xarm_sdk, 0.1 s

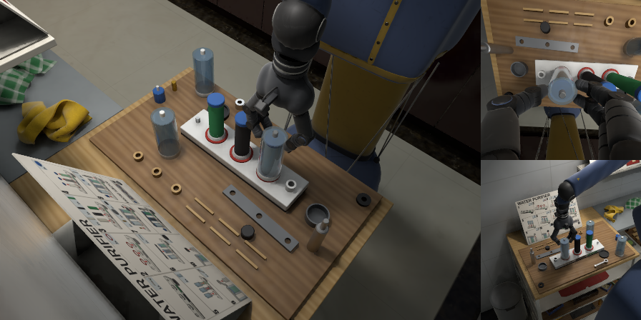R 634 22 185, 0 -1 -100, -8 -100 1, 45, tips 0 -34 176, 15 34 178, -15 34 178. Camera 1069 230 760, -48 -32 -82, -60 80 4
arm.set_servo_cartesian([634.2, 22.4, 185.0, 179.6, -0.2, -4.6])
arm.set_gripper_position(253)
arm.move_thumb(0.0, -33.6, 176.0)
arm.move_index(15.2, 34.5, 177.9)
arm.move_middle(-15.2, 34.1, 177.8)

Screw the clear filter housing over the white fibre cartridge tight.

arm.set_servo_cartesian([635.2, 20.8, 184.9, 179.6, -0.2, -29.0])
arm.set_gripper_position(170)
arm.move_thumb(0.0, -10.5, 168.6)
arm.move_index(15.2, 15.4, 173.0)
arm.move_middle(-15.2, 15.4, 172.8)
